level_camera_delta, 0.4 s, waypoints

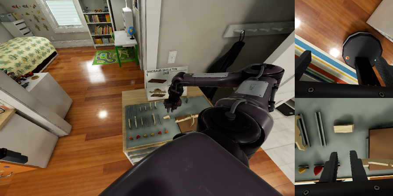R 171 613 419, 0 100 0, 98 0 18, 20. L -447 368 24, 0 100 0, 77 0 64, 110. Base. Head -40 48. Camera 1588, 0 75 67, 100 0 0

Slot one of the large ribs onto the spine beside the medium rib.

R386530502500500500500 L499500500500500500500 B500500500 E500500
